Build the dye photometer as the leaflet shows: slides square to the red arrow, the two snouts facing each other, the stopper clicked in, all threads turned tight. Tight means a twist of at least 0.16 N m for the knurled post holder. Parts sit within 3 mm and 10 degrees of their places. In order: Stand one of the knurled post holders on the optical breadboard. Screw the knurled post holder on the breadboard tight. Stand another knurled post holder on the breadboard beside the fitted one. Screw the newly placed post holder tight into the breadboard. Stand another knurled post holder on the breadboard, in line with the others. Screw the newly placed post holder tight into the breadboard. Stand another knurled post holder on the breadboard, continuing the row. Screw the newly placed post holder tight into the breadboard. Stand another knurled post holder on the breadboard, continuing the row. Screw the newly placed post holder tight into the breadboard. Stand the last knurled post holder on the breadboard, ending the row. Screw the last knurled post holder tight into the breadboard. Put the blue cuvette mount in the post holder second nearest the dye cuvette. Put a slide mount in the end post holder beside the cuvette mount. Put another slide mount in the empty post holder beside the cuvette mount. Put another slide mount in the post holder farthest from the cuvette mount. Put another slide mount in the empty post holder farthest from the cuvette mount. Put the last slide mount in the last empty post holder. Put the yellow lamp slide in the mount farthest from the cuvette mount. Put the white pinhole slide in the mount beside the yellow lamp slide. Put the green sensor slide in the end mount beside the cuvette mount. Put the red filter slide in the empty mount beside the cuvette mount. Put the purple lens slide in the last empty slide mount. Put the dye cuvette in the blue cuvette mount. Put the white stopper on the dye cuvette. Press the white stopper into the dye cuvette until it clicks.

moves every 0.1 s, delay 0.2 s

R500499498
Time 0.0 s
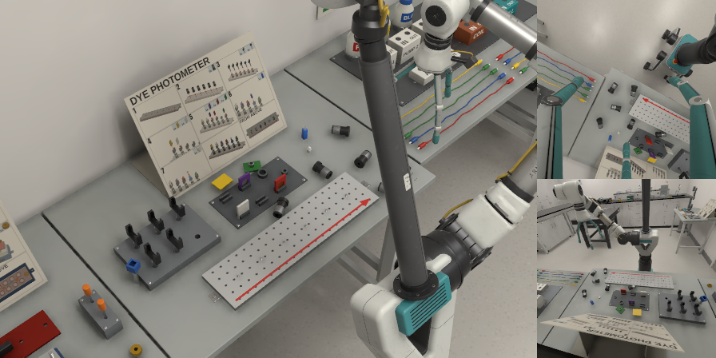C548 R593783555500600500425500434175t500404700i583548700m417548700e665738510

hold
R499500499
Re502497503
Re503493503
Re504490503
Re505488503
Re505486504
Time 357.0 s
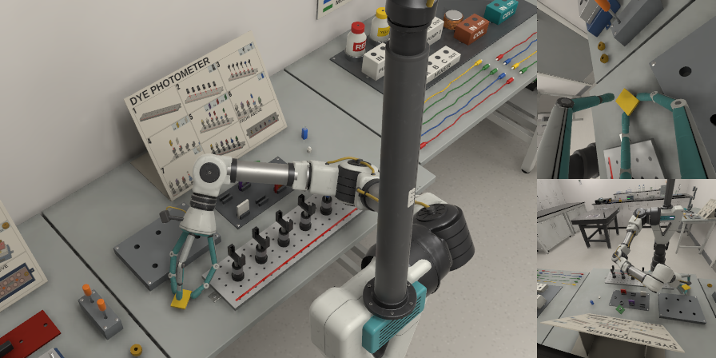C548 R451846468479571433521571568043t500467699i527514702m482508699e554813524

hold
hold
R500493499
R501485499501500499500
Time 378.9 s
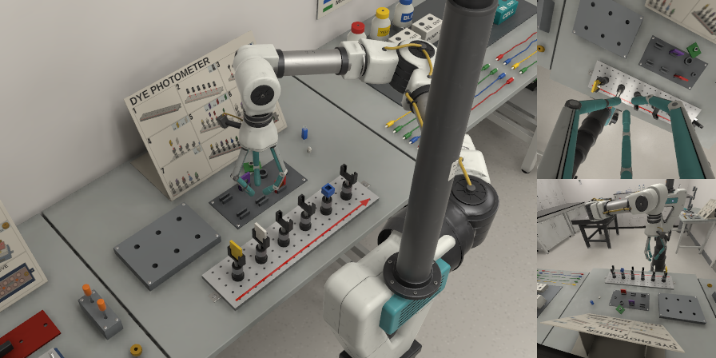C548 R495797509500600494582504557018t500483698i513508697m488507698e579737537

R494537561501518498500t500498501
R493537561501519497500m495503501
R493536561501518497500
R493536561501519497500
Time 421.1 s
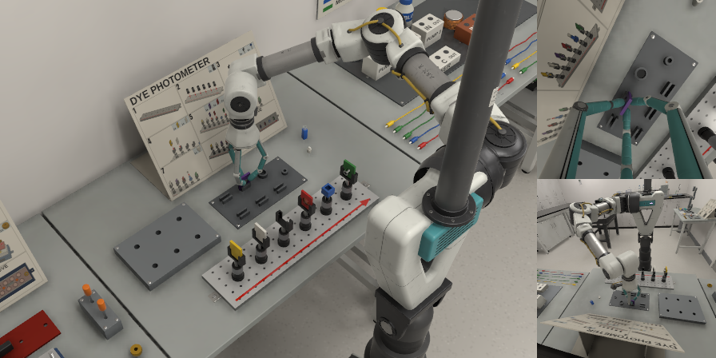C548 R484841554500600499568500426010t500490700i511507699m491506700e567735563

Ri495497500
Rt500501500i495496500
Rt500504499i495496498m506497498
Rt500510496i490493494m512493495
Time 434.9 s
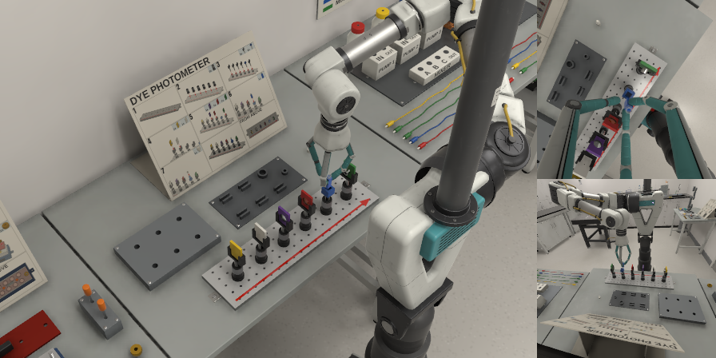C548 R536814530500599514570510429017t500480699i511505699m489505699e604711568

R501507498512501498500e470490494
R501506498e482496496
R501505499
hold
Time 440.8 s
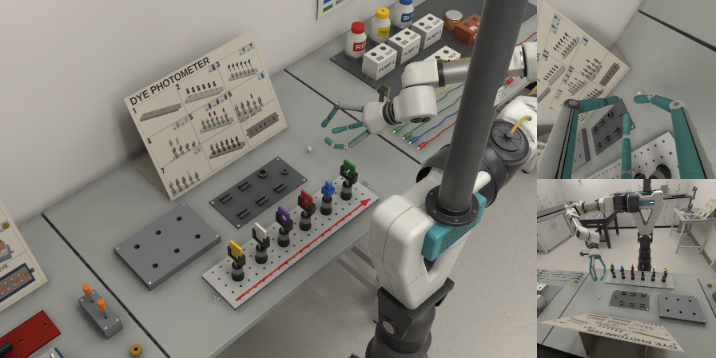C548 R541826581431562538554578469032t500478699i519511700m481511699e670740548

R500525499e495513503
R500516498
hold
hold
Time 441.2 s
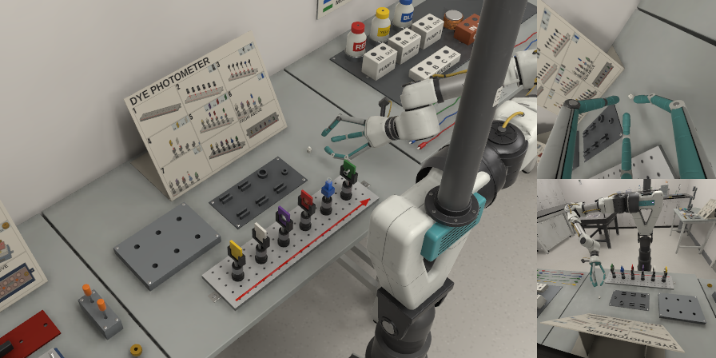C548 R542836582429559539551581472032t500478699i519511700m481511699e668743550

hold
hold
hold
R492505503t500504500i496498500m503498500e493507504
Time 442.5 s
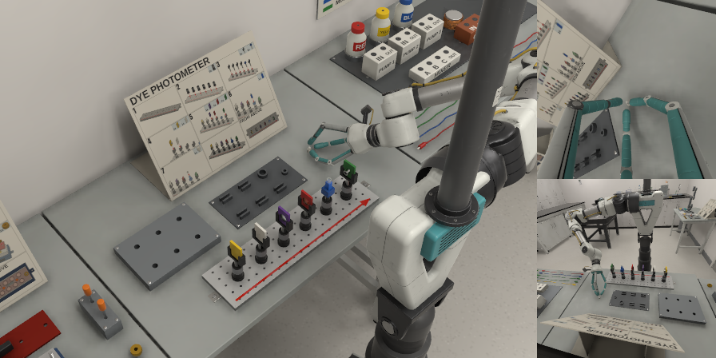C548 R530846587429559539552581471019t500484699i513508698m486508699e656754556

hold
hold
hold
Ri500500501
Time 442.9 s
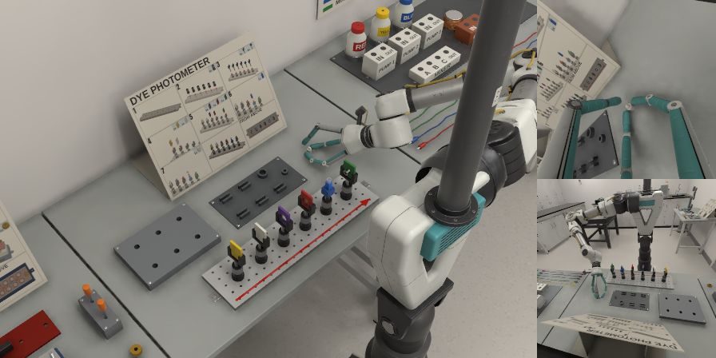C548 R528848589429559539551581471023t500482699i515509699m485509699e655755557

Ri497498501m503498501
Ri494497498m506497498
Ri494497498m506497498
hold
Ri497500499
hold
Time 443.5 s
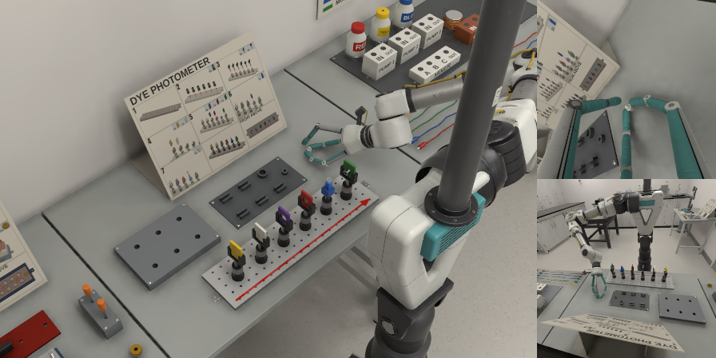C548 R528848589429559539551581471017t500482699i511506698m488506698e655755557

hold
hold
hold
hold
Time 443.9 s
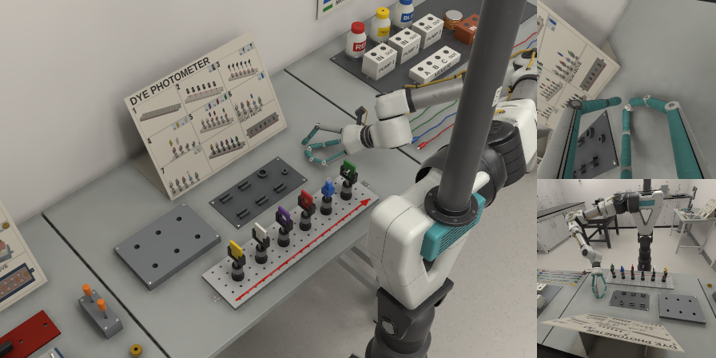C548 R528848589429559539551581471016t500482699i511506698m488506698e655755557

R498497499497500493500
R497494500493500487500
R494492501490500482500
R494492501488500479500
R494493501487500479500
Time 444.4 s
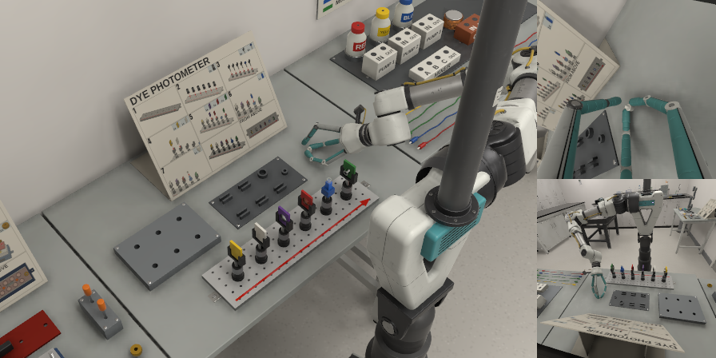C548 R528848589434566537557576468017t500482699i511506698m488506698e651752560

R494494501487500478500
R494495500487499478500
R493496500487499478500
R493497500487499479500
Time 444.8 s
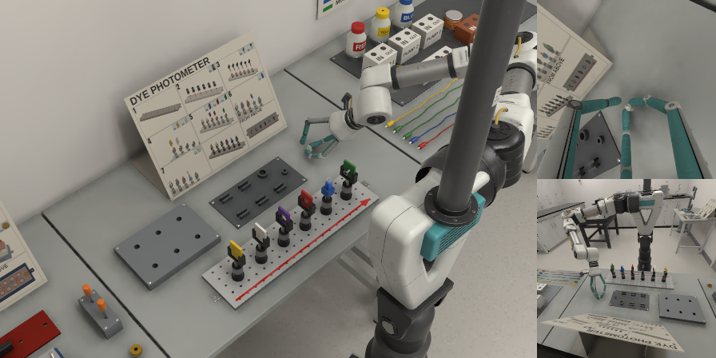C548 R528848589452583528572556459017t500482699i511506698m488506698e641748565

R494498500487500479500
R494499500488500479500
R494500501488500478500
R493500501488500478500e446499508
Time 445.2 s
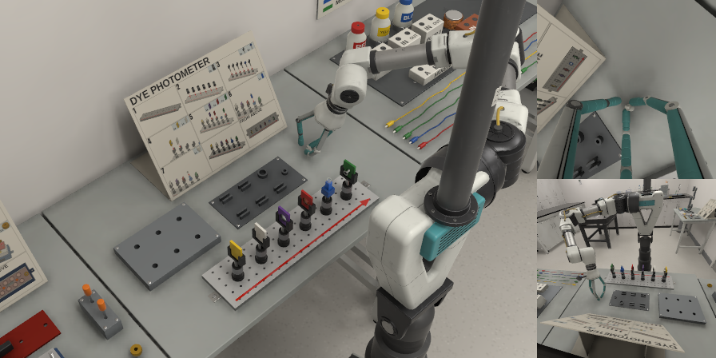C548 R527848589472595515583531454017t500482699i511506698m488506698e628746569

R493501501489500479500e444500506
R495500500492500485500
hold
hold
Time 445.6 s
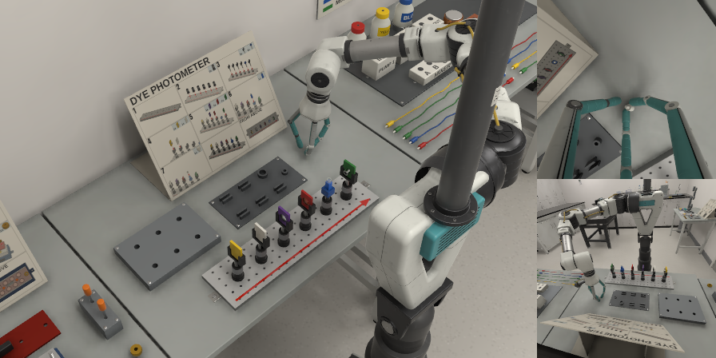C548 R527849589495600502587505452016t500482699i511506698m488506698e611746571

hold
hold
R500499499500500500500
hold
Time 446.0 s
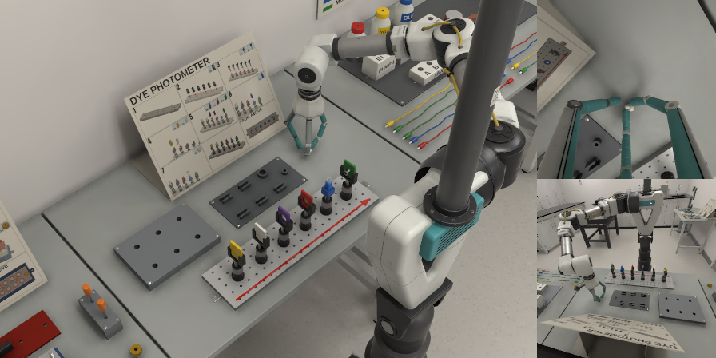C548 R527849589500600500587500451016t500482699i511506698m488506698e609746571

hold
Ri498500499m502500499
Ri499500500m501500500
Ri501500500m499500500
Rt500498500i501501500m499501500
Rt500497500i502501500m498501500
Rt500497500i502501500
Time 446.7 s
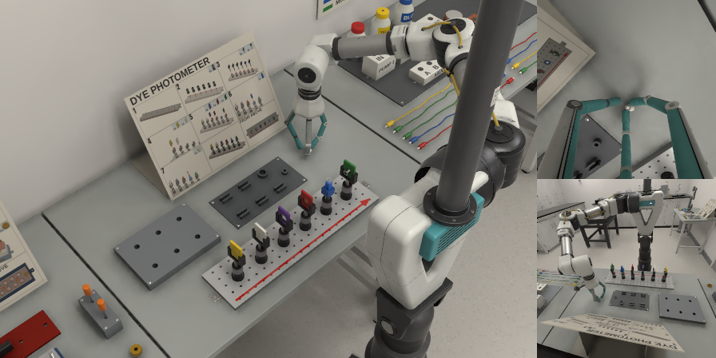C548 R527849589500600500587500451018t500482699i512506698m487506698e609746571

Rt500498500m498501500
Rt500498500
R500498498501500501500
R502498498504500506500
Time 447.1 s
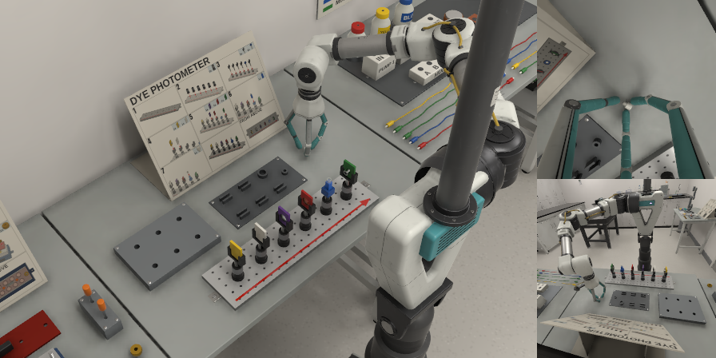C548 R527849589500600500587500451023t500479699i514507698m485507698e609746571

R503497497507500512500
R505497496510500517500t500501500i503502500m498502500
R506496495511500520500i503503501m498502501
R506497495511500521500i503502501m498502501
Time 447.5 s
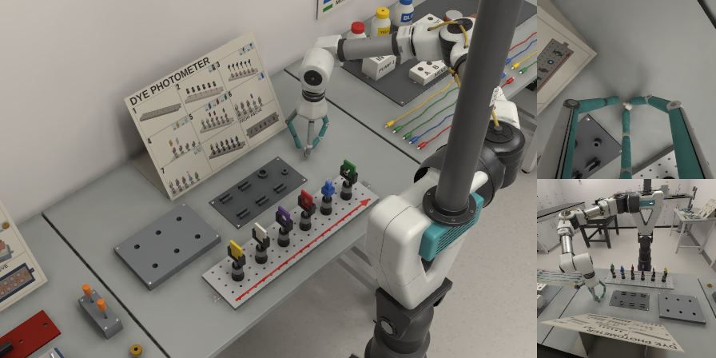C548 R527849589490599506587511452025t500478699i515508698m485508698e617746571

R506497495511500521500
R506498495512500521500
R505498495512500521500i501501500m499501500
R505499495512500521500
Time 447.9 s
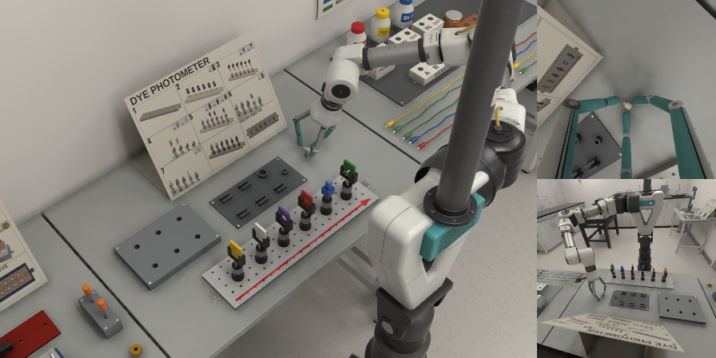C548 R527848589469593518581536455028t500479699i517510699m483510699e632746568

R505500495512500521500
R505501495512500521500
R505501495512500521500
R505502495511500521500
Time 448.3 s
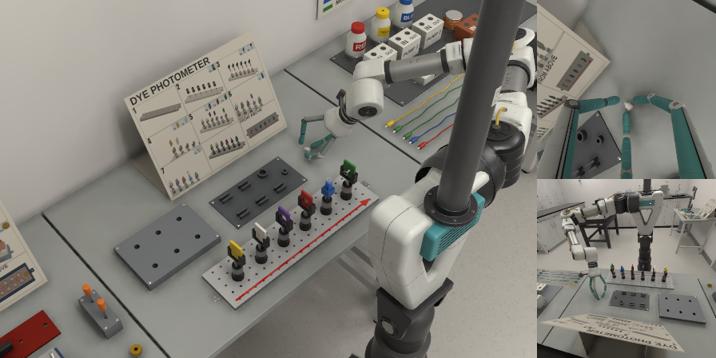C548 R528848589449581529570559461029t500479699i518510699m482510699e644749563

R505502495511499520500
R503501496508499514500
hold
R500498498
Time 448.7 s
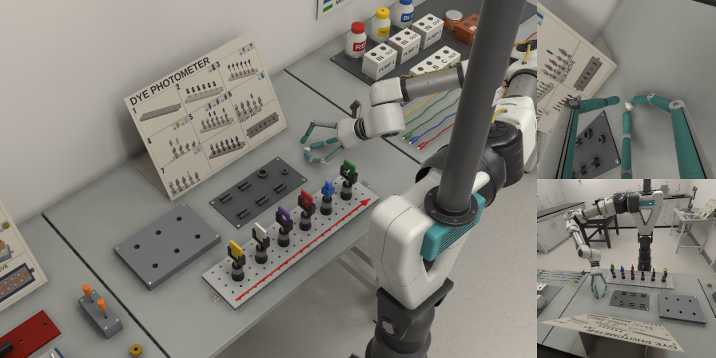C548 R528848589433564537556577468029t500479699i518510699m482510699e653753559

hold
hold
hold
R498500498500503500500t500502500i499499500m502499500
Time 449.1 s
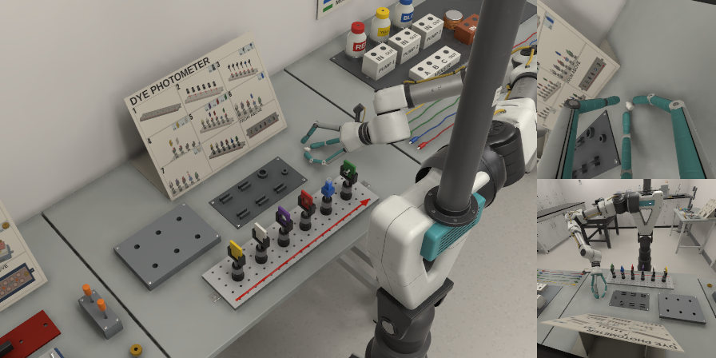C548 R528847588431562538554578470029t500479699i518510699m482510699e654754558

R497501498500506500500t500501500i498499500
R496501497500509500500t500506499i492496498m508496498
R496501497501510500500t500499500i501500500m499500500
Rt500503499i497498499m504498499
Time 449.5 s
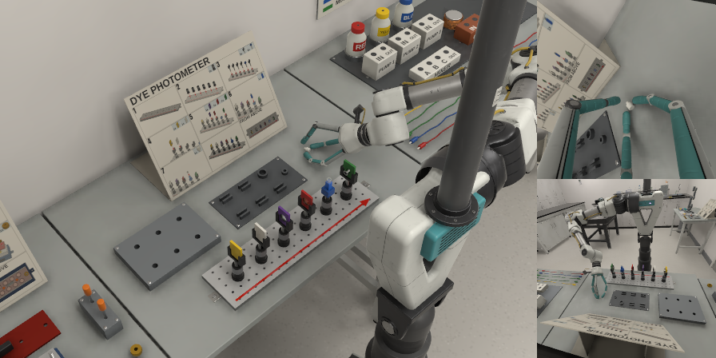C548 R528848588433562541553578467023t500481699i515509699m485509699e653756558

Rt500499501i502501502m497501502
R500498500500502500500t500503500i496498500m504498500
R500499499t500506498i492495497m508495497
Rt500499500i502501500m498501500
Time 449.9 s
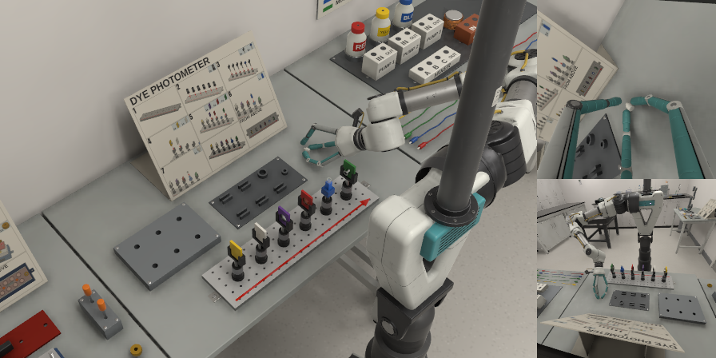C548 R527848589436562545551579465020t500483699i514508699m486508699e651758559

Rm495503501
Rt500496502i505505502m495505502
Ri502502501m498502501
Rt500495500i497499501m503499501
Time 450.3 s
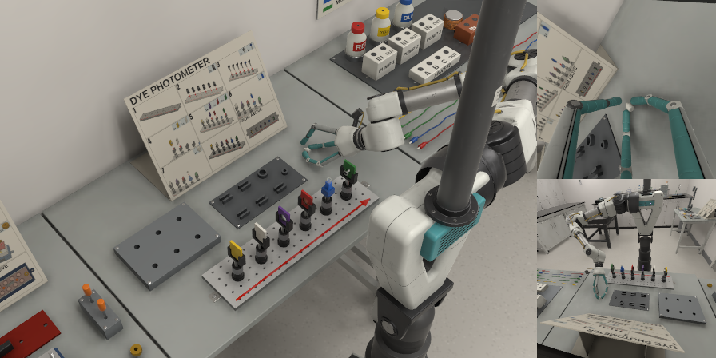C548 R527848589436562545550579464022t500482699i515508699m485508699e651758559

Rt500496500i494497499m506497499
Rt500495500
Rt500495500
Ri497500499
Rm503500499
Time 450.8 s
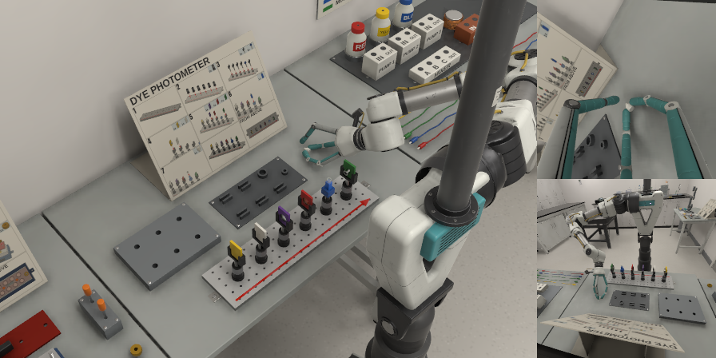C548 R527848589436562545550578464020t500477699i512506699m488506699e651758559

hold
hold
hold
hold
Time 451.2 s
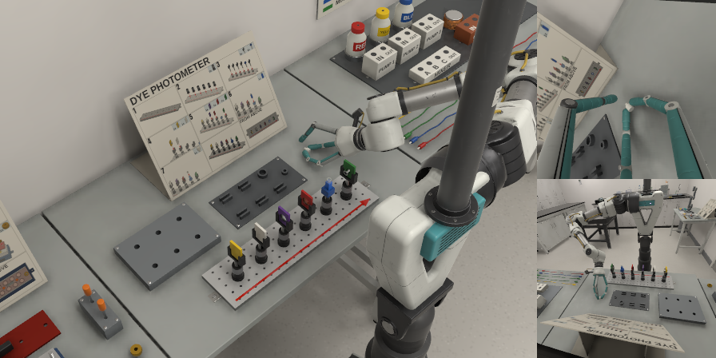C548 R527848589436562545550579464023t500473699i511506699m489506699e651758559

R500484494496501499500
R501470489491502497500
R502461480482504493500
R503461471474505490500
R503464464468507487500
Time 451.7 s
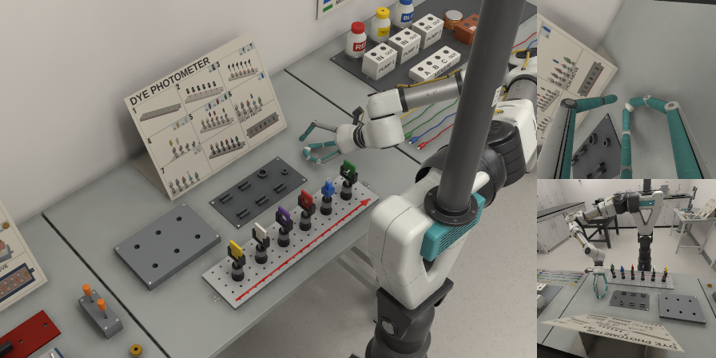C548 R528844587438565543551576459023t500473699i511506699m489506699e653754559

R503465461465508486500
R502466459464509484500
R502466458464509483500
R502466458465509482500
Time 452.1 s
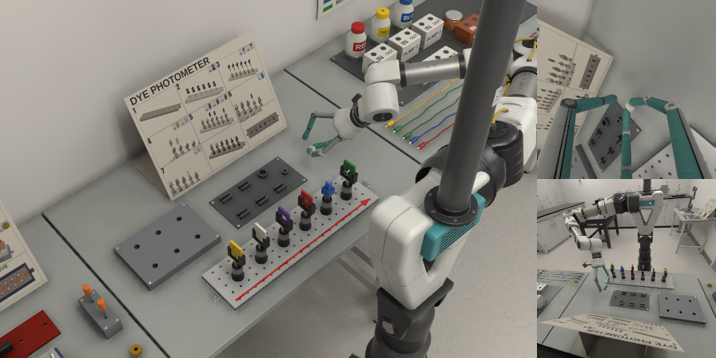C548 R530834576451584523555551434023t500473699i511506699m489506699e650748561

R502466459466510480500
R503467459467510479500
R502468460468511478500
R502470460469511477500
